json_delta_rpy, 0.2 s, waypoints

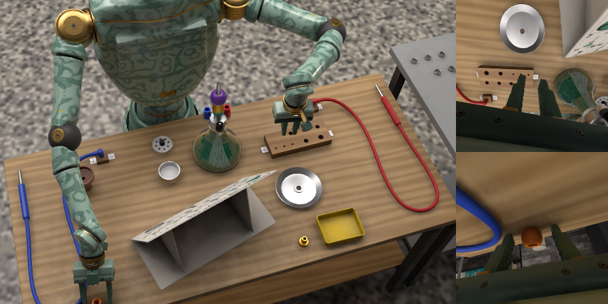R 727 -361 19, 60 -13 -79, 20 98 -1, 61. L 462 304 252, 0 0 -100, -18 -98 0, 22. Base. Camera 1387 -223 1719, -51 19 -84, 30 95 3

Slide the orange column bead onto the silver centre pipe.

{"right": {"position": {"x": 0.4, "y": -0.5, "z": -0.1}, "rotation": {"roll": -0.1, "pitch": 0.0, "yaw": 0.0}, "grip": 0.51}, "left": {"position": {"x": 0.0, "y": 0.0, "z": -0.1}}, "base": {"forward": 0.0, "left": 0.1, "turn_left": 0.0}}
